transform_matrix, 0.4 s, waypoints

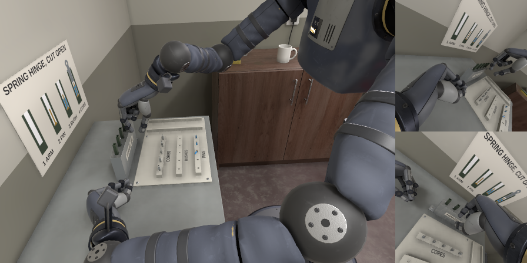R 577 -9 128, 9 0 -100, 100 -3 9, 4, tips 15 33 125, 15 60 126, 6 44 74, -10 40 66, -21 39 60. L 593 140 68, -37 -86 -34, -92 40 0, 0, tips 14 -39 123, 22 -48 125, 4 -49 125, -12 -51 122, -28 -53 110. Base. Camera 436 547 499, -4 -81 -58, -100 7 -3
right matrix: 0.026 0.995 0.093 0.577 1.000 -0.026 -0.002 -0.009 0.000 0.093 -0.996 0.128; gripper: 0.004; thumb: 0.015 0.033 0.125; index: 0.015 0.060 0.126; middle: 0.006 0.044 0.074; ring: -0.010 0.040 0.066; little: -0.021 0.039 0.060
left matrix: -0.136 -0.918 -0.373 0.593 -0.314 0.397 -0.862 0.140 0.940 0.000 -0.342 0.068; gripper: 0.000; thumb: 0.014 -0.039 0.123; index: 0.022 -0.048 0.125; middle: 0.004 -0.049 0.125; ring: -0.012 -0.051 0.122; little: -0.028 -0.053 0.110
base: 0.000 0.000 0.000

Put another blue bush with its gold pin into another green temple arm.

right matrix: 0.025 0.996 0.088 0.473 1.000 -0.025 -0.003 -0.044 -0.001 0.088 -0.996 0.087; index: 0.016 0.060 0.126; ring: -0.010 0.040 0.065
left matrix: -0.136 -0.918 -0.373 0.592 -0.315 0.397 -0.862 0.139 0.939 0.000 -0.343 0.068; thumb: 0.014 -0.042 0.123; index: 0.022 -0.050 0.125; middle: 0.004 -0.049 0.124; little: -0.027 -0.054 0.110
